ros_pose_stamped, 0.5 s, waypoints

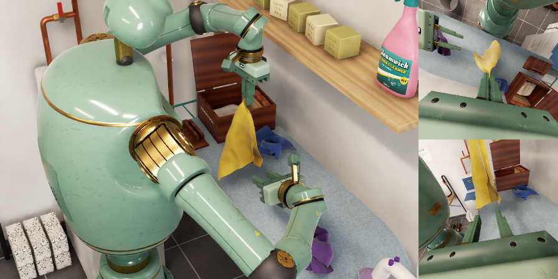R 353 -114 1027, -5 95 -31, 100 5 0, 33. L 370 16 1191, -1 0 -100, -18 98 0, 2. Base. Camera -268 -1173 2016, 33 75 -58, 91 -41 -1
right_pose: {position: {x: 0.3529, y: -0.1136, z: 1.0265}, orientation: {x: -0.559, y: -0.587, z: -0.402, w: 0.426}}
right_gripper: {position: 0.0331}
left_pose: {position: {x: 0.3700, y: 0.0162, z: 1.1912}, orientation: {x: 0.090, y: -0.996, z: 0.001, w: 0.003}}
left_gripper: {position: 0.0017}
base: {forward: 0.0000, left: 0.0000, turn_left: 0.000}

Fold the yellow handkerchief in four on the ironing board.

right_pose: {position: {x: 0.3516, y: -0.1012, z: 1.0285}, orientation: {x: -0.600, y: -0.543, z: -0.435, w: 0.396}}
right_gripper: {position: 0.0301}
left_pose: {position: {x: 0.3699, y: 0.0161, z: 1.1911}, orientation: {x: 0.090, y: -0.996, z: 0.001, w: 0.003}}
left_gripper: {position: 0.0001}
